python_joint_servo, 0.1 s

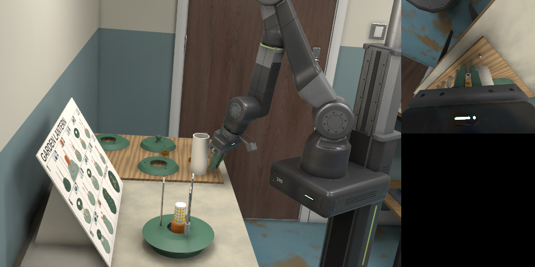R joints 42 40 133 -140 16 -12, 322 -224 855, 12 -34 -93, 95 32 0, 12. Torso joints 483. Base. Camera 1223 917 1478, -56 -76 -34, -82 56 9
arm.servo_j([0.739, 0.704, 2.323, -2.442, 0.271, -0.208])
arm.gripper.move(0.012)
torso.move(0.483)
base.move(0.000, 0.000, 0.000)

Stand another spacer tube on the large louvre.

arm.servo_j([0.730, 0.679, 2.330, -2.385, 0.258, -0.258])
arm.gripper.move(0.007)
